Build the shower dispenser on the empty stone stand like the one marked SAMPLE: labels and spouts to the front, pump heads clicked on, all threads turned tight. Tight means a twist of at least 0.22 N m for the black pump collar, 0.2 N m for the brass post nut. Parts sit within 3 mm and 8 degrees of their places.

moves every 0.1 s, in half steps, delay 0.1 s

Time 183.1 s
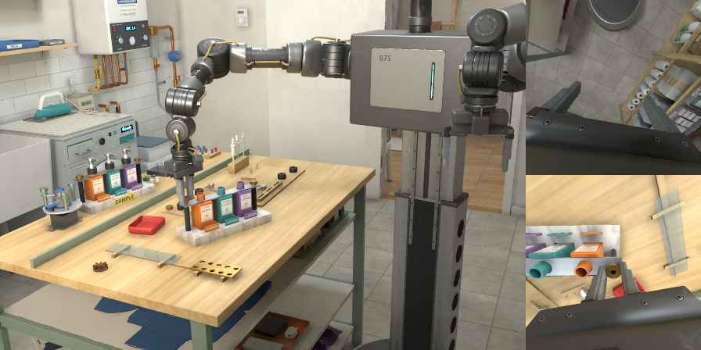C518 R441649652500600500438500422024e463550701 L616599551500600500597500476110e674511542

R500508500
R500500500
hold
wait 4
R501500498500508500500
R501500498500548500500
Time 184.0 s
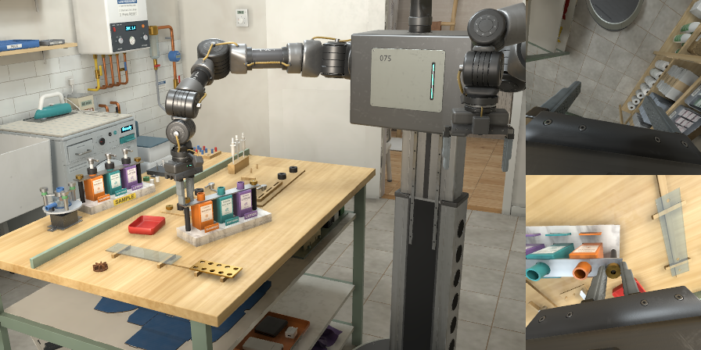C518 R441650652500600500438500422024e463551701 L616599551500600500597500476110e674511542

R501502498500594500500
R501502498500622500500
R501502498498628499500
R501502498498628499500
R501502498498628499500
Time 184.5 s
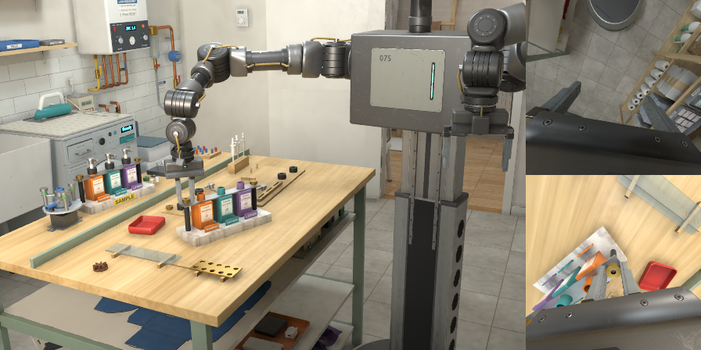C518 R441650652500600500401500484024e463554702 L616599551500600500597500476110e674511542

R501502498500628500500e501514503
R501502498500630500500
R501502498498628499500
R501502498498628499500
R503502499500628500500e501512503
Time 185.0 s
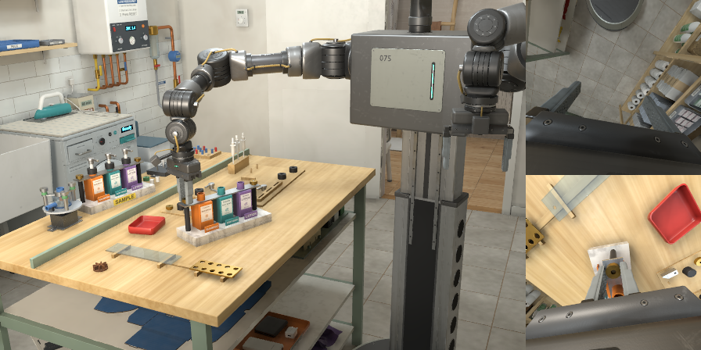C518 R440650652500600500441500581024e463558703 L616599551500600500597500476110e674511542

R503502499500630500500e499498497
R501502498498628499500
R501502498498626499500
R501502498498628499500e498502499
R501502498498628499500
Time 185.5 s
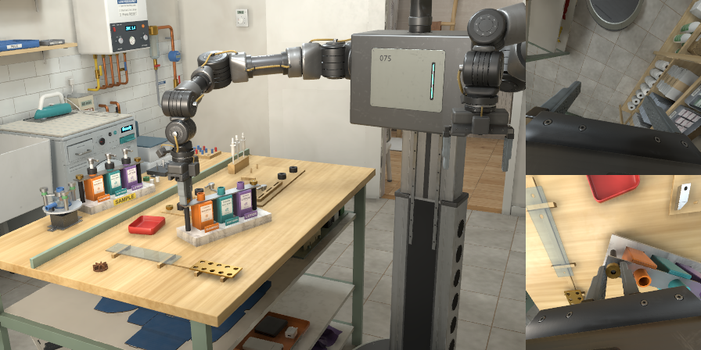C518 R440650652500600500545500590024e463560704 L616599551500600500597500476110e674511542

R501502498498628499500e498496499
R501502498500628500500e502500501
R501502498500626500500
R501502498500628500500e502498501
R501502498498628499500
